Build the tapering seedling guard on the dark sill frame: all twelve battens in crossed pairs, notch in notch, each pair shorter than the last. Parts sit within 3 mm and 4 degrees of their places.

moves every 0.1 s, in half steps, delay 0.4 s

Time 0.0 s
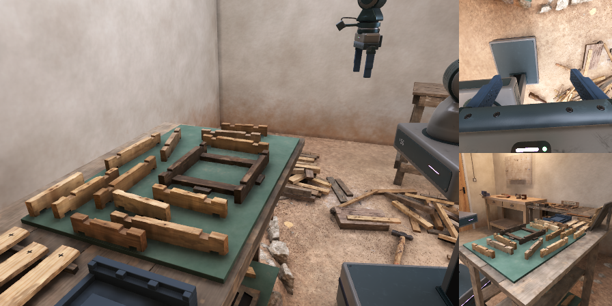C523 R613544524499600501509499600110e665443466

hold
B500500502
B500500509
B500500519
B500500530
B500500539
R499500498 B500500547
B500500555
B500500562
B500500568
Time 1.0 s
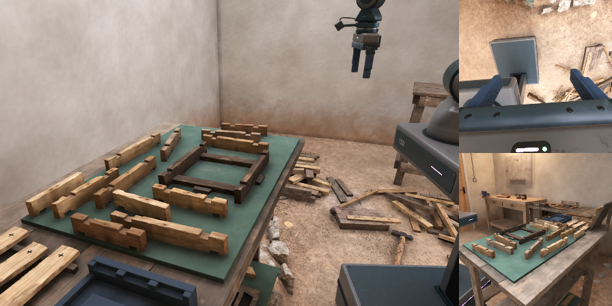C523 R610544521499600501505499600110e665443466

B500500573
B500500578
B500500582
B500500585
B501500587
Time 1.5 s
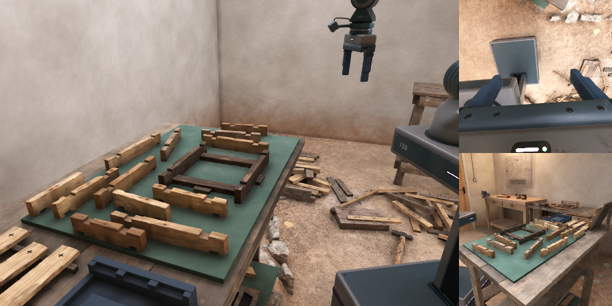C523 R600544506499600501485499599110e664443463

B501500587
R499500498 B500500586
B500500584
B500500581
B500500577
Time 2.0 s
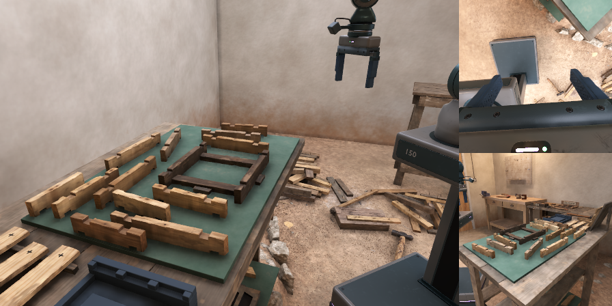C523 R591544485499600500460499591110e664443460

B500500572
R501500502 B500500566
B500500558
B500500550
B500500542
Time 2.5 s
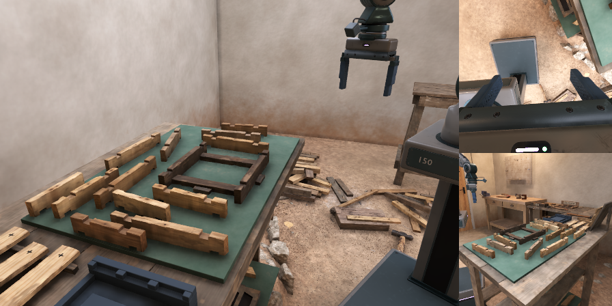C523 R588544455499600500432499574110e665443456

B500500534
R498500501 B500500525
B500500515
R500500503 B501500506
B509500502
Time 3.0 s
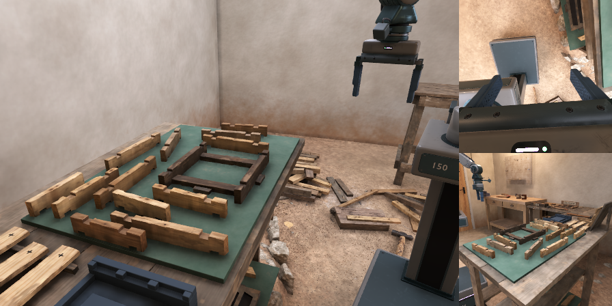C523 R591544438499600500419499558110e667443454

B521500505
B536500509
B549501514
B558501517
B563501518
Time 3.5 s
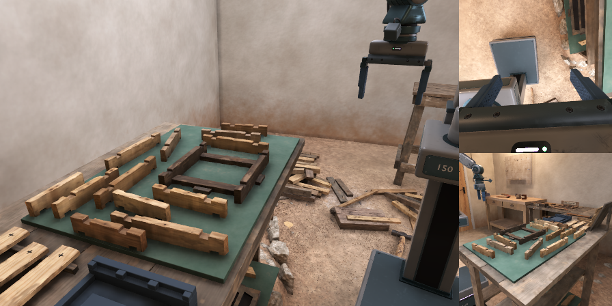C523 R592543433499600500416499554110e667443453

B564501517
B561501517
B555501516
B546501512
B534500509
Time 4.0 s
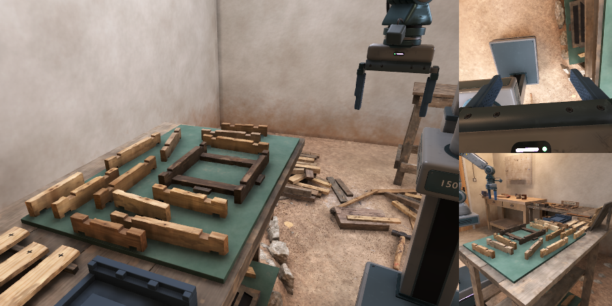C523 R581544408499600500413499550110e654443431

B519500504
B506500500
B501500495
B502500487
B506500479
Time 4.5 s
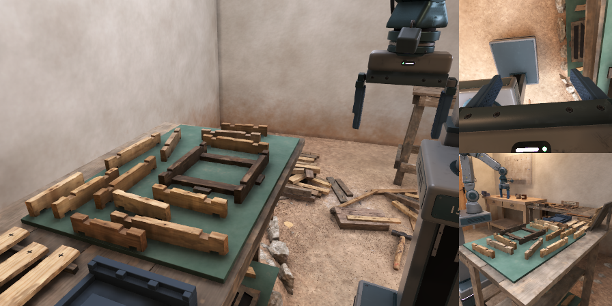C523 R569544379499600500411499545110e642443407

B508500471
B511500465
B512500458
B514499452
R498500501 B516499446
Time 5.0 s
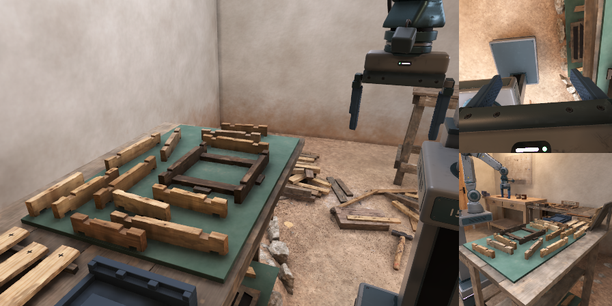C523 R567544380499600500412499548110e641443405

B518499441
B519499436
B520499430
B521499426
B523498422
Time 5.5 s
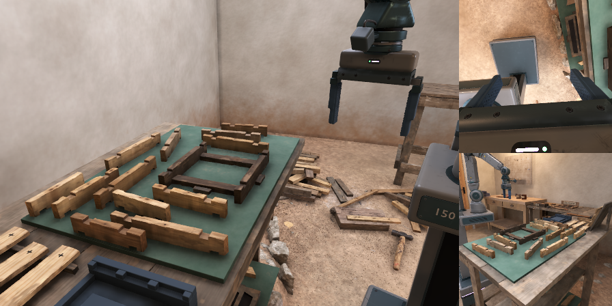C523 R560544387499600500421499561110e636443401

B524498418
B525498415
B525498414
B525498412
B526497411
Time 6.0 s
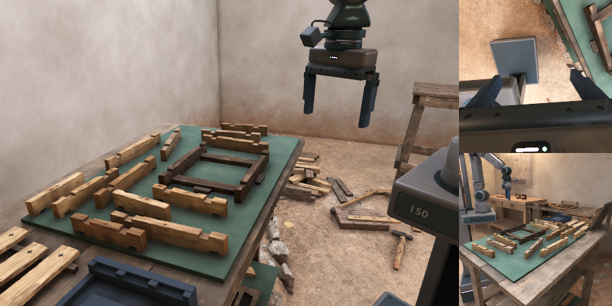C523 R550544402499600500438499579110e627443396

B526497411
B526497412
B525497414
B525497415
B525497417
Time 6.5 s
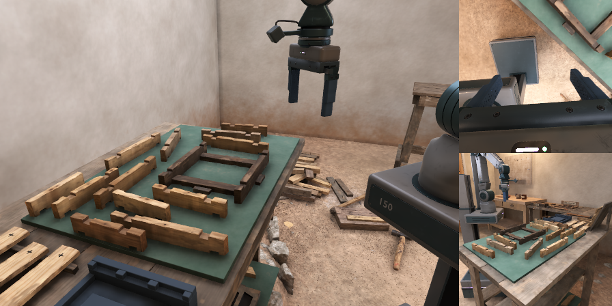C523 R543544422499600500465499594110e614443393

B524498420
B523498424
B522498427
B521498429
B519498434
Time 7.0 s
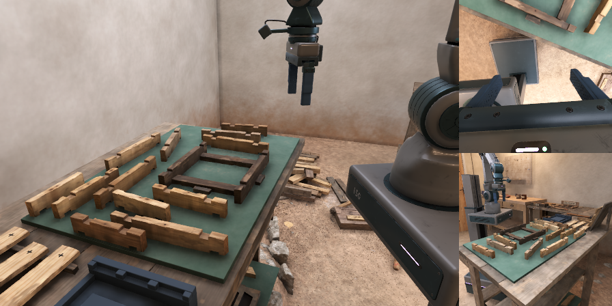C523 R543544445499600501497499600110e601443394

B517498440
B516498446
B514498452
B513499457
B510499464
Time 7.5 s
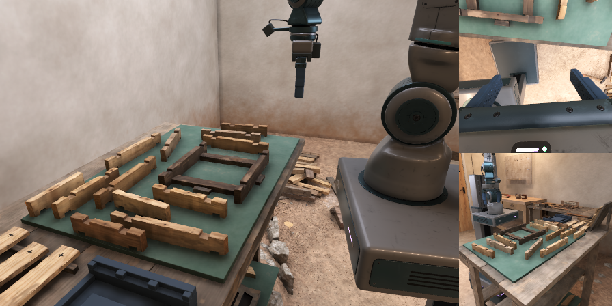C523 R548544462500600501523499597110e591443398

B509499470
B506499476
B504499483
R499500498 B502499491
hold
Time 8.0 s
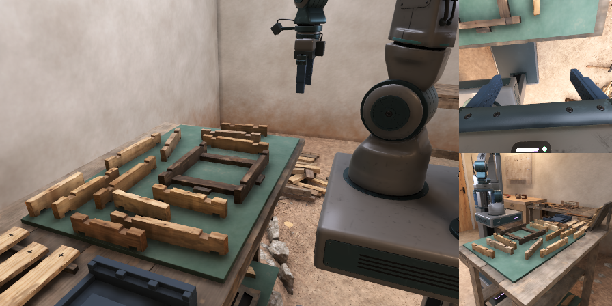C523 R554544473500600501539499592110e585443402

hold
hold
hold
R489498486500500500460 B500500500
R473498470500500500460
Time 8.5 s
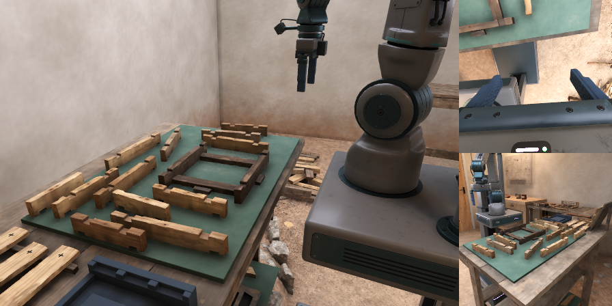C523 R555544475500600501544499590110e584443404

R454498450500498500460
R440498432500498500466
R430498420500498500500
R425498414500498500500
R422500413498496501500
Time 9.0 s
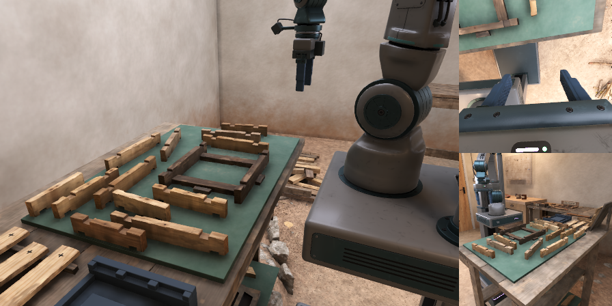C523 R552543471500600501544499590070e585443402

R421502412
R420502413497498500500
R420504413499498498500
R420506413500496500500
R421508412
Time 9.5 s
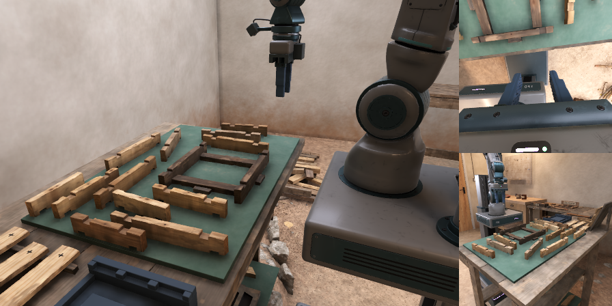C523 R533543450500600501541499591044e589443397

R422512413498498501500
R421516415498498501500
R421520415498496501500
R422522413
R424526415498498501500
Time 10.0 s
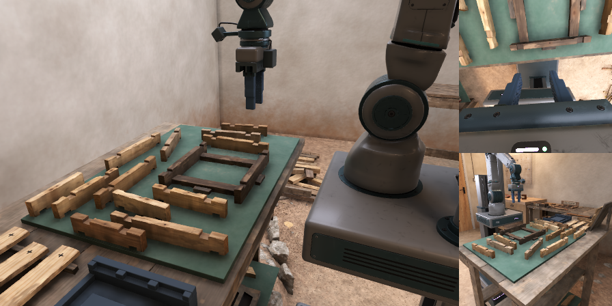C523 R513544428500600501539499592044e584443399

R422532416498498501500
R425542419
R429550421498498501500
R433560426498496501500
R438568432
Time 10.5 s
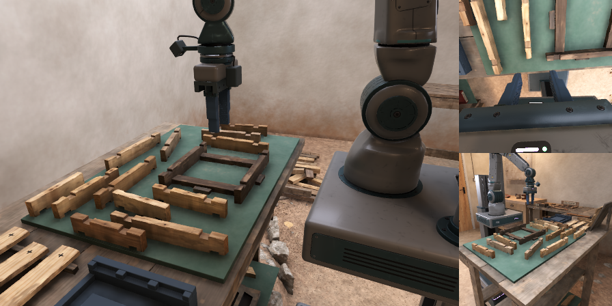C523 R495549408500600501537499593044e568443403

R446582443
R458590454500498500500
R472588469
R483576483
R492558493
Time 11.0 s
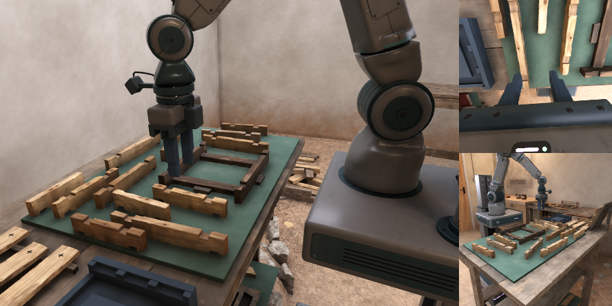C523 R475565386500600500535500594044e543450405

R496544498498500501500
R500524500
R500508500
hold
hold
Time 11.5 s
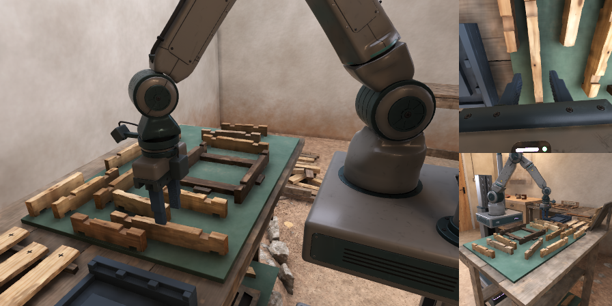C523 R469584380500600500534500594044e524460402

R494502505
R488506510
R488526510
R494546505
R498548501
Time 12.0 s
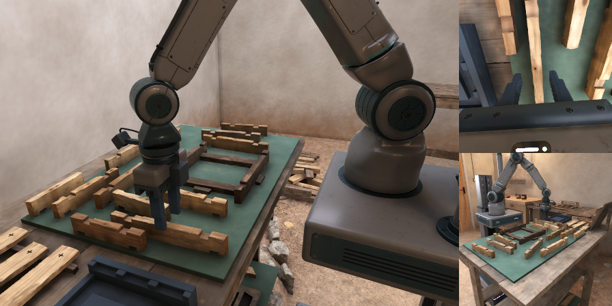C523 R469587380500600500534500594044e522462401

R498536501
R500520500
R500506500
hold
R500498500500500500460
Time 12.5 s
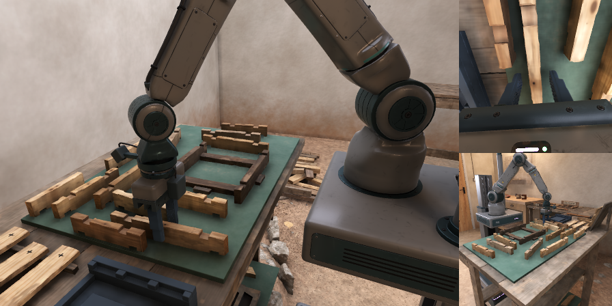C523 R467595382500600500534500594044e517466401

R500500500500500500460
R500500500500500500460
R500500500500500500483
R500498500
R500486500
